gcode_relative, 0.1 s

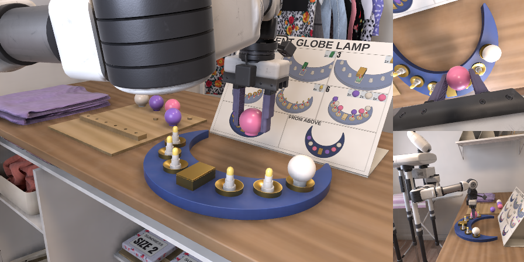R 617 -247 129, 0 1 -100, 3 -100 -1, 48. Base. Camera 72 -578 337, 71 61 -34, 66 -75 1

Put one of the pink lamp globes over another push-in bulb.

G91 G1 X-10.3 Y-16.8 Z-4.8 A0.0 B0.0 C0.0 S38.4
